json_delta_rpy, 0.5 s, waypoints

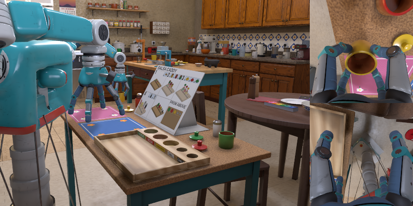R 353 -249 986, 1 1 -100, -100 0 -1, 126, tips 0 -73 123, 72 0 123, 0 72 123, -72 0 123. L 232 662 862, -1 0 -100, 98 -20 -1, 52, tips 0 32 123, 32 0 123, 0 -34 123, -33 0 123. Base. Camera 582 -1018 1183, -8 97 -21, 100 9 1

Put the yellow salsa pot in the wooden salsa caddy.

{"right": {"position": {"x": 0.1, "y": -0.1, "z": -0.1}, "index": {"index_x": -0.1, "index_y": 0.0, "index_z": 0.0}, "middle": {"middle_x": 0.0, "middle_y": -0.1, "middle_z": 0.0}, "ring": {"ring_x": 0.1, "ring_y": 0.0, "ring_z": 0.0}}, "left": {"position": {"x": 50.7, "y": -176.4, "z": 14.3}, "rotation": {"roll": -0.1, "pitch": 0.1, "yaw": -0.1}, "grip": 0.30, "thumb": {"thumb_x": 0.0, "thumb_y": -12.9, "thumb_z": -3.9}, "index": {"index_x": -15.8, "index_y": 0.0, "index_z": -5.3}, "middle": {"middle_x": 0.0, "middle_y": 17.8, "middle_z": -5.5}, "ring": {"ring_x": 17.0, "ring_y": 0.0, "ring_z": -5.4}}}
